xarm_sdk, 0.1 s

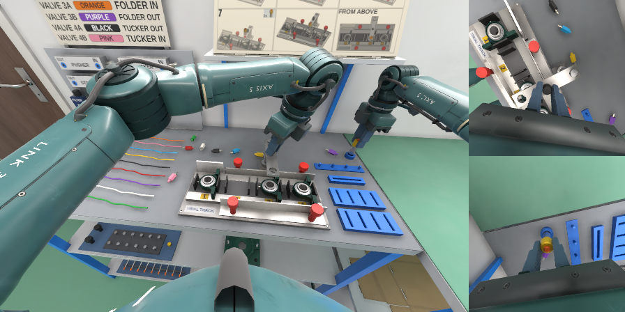R 578 -431 71, 0 0 -100, -99 10 0, 23. L 464 -105 131, 18 19 -97, 71 -71 0, 18. Base. Head 0 41. Camera 114 0 412, 75 0 -66, 0 -100 0
right.set_servo_cartesian([577.7, -430.6, 70.8, 179.9, 0.2, -95.8])
right.set_gripper_position(175)
left.set_servo_cartesian([463.5, -105.4, 131.4, -179.9, -15.1, 45.1])
left.set_gripper_position(136)
base.move(0.0, 0.0, 0.0)
head.move(0.0, 41.2)

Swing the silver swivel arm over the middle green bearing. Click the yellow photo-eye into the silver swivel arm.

right.set_servo_cartesian([577.6, -430.9, 70.9, 179.9, 0.2, -95.7])
right.set_gripper_position(0)
left.set_servo_cartesian([462.9, -107.6, 132.4, -179.9, -15.1, 45.0])
left.set_gripper_position(0)
base.move(0.0, 0.1, 0.0)
